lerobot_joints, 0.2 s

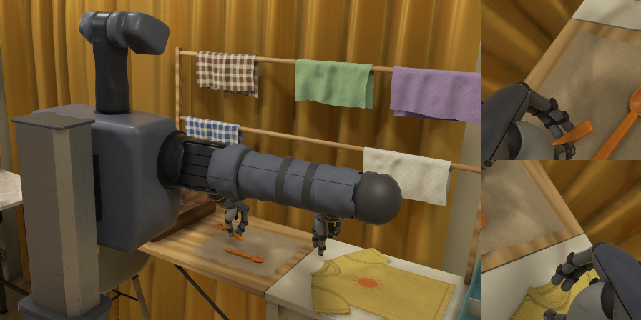R joints 72 92 -93 120 75 -35 7, 430 -370 103, 0 0 -100, 90 43 0, 30, tips 15 24 124, 24 69 125, 6 69 125, -10 40 66, -21 39 60. L joints 71 11 -96 101 33 -75 72, 482 -83 58, 2 6 -100, -91 42 1, 10, tips 15 -34 125, 24 -58 126, 6 -59 125, -10 -42 57, -22 -42 51. Torso joints 700. Base. Camera -715 -689 680, 86 43 -28, 46 -89 4
{"right_j1.pos": 72.0, "right_j2.pos": 92.2, "right_j3.pos": -92.6, "right_j4.pos": 120.3, "right_j5.pos": 75.2, "right_j6.pos": -35.2, "right_j7.pos": 7.2, "right_grip.pos": 31, "right_thumb_x.pos": 15.2, "right_thumb_y.pos": 24.3, "right_thumb_z.pos": 124.3, "right_index_x.pos": 23.7, "right_index_y.pos": 69.0, "right_index_z.pos": 125.4, "right_middle_x.pos": 6.3, "right_middle_y.pos": 69.1, "right_middle_z.pos": 125.1, "right_ring_x.pos": -9.8, "right_ring_y.pos": 39.9, "right_ring_z.pos": 66.0, "right_little_x.pos": -21.2, "right_little_y.pos": 38.8, "right_little_z.pos": 59.8, "left_j1.pos": 70.8, "left_j2.pos": 11.5, "left_j3.pos": -95.7, "left_j4.pos": 101.0, "left_j5.pos": 33.4, "left_j6.pos": -74.6, "left_j7.pos": 71.9, "left_grip.pos": 10, "left_thumb_x.pos": 14.8, "left_thumb_y.pos": -33.9, "left_thumb_z.pos": 124.9, "left_index_x.pos": 24.3, "left_index_y.pos": -58.3, "left_index_z.pos": 125.9, "left_middle_x.pos": 6.1, "left_middle_y.pos": -58.8, "left_middle_z.pos": 125.1, "left_ring_x.pos": -9.8, "left_ring_y.pos": -42.4, "left_ring_z.pos": 56.5, "left_little_x.pos": -21.9, "left_little_y.pos": -41.8, "left_little_z.pos": 51.4, "t1.pos": 700.1, "forward.pos": 0.0, "left.pos": 0.0, "turn_left.pos": 0.0}

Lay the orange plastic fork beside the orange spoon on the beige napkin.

{"right_j1.pos": 72.0, "right_j2.pos": 92.2, "right_j3.pos": -92.6, "right_j4.pos": 120.3, "right_j5.pos": 75.1, "right_j6.pos": -35.2, "right_j7.pos": 7.3, "right_grip.pos": 31, "right_thumb_x.pos": 15.2, "right_thumb_y.pos": 24.2, "right_thumb_z.pos": 124.3, "right_index_x.pos": 23.7, "right_index_y.pos": 69.0, "right_index_z.pos": 125.4, "right_middle_x.pos": 6.3, "right_middle_y.pos": 69.7, "right_middle_z.pos": 125.2, "right_ring_x.pos": -9.7, "right_ring_y.pos": 40.1, "right_ring_z.pos": 65.4, "right_little_x.pos": -20.9, "right_little_y.pos": 38.7, "right_little_z.pos": 59.8, "left_j1.pos": 68.9, "left_j2.pos": 6.8, "left_j3.pos": -95.3, "left_j4.pos": 99.4, "left_j5.pos": 31.0, "left_j6.pos": -81.5, "left_j7.pos": 78.9, "left_grip.pos": 0, "left_thumb_x.pos": 17.3, "left_thumb_y.pos": -46.8, "left_thumb_z.pos": 120.9, "left_index_x.pos": 22.8, "left_index_y.pos": -50.9, "left_index_z.pos": 123.5, "left_middle_x.pos": 6.0, "left_middle_y.pos": -53.6, "left_middle_z.pos": 122.8, "left_ring_x.pos": -9.9, "left_ring_y.pos": -41.7, "left_ring_z.pos": 56.7, "left_little_x.pos": -21.3, "left_little_y.pos": -41.0, "left_little_z.pos": 52.0, "t1.pos": 700.2, "forward.pos": 0.0, "left.pos": 0.0, "turn_left.pos": 0.0}
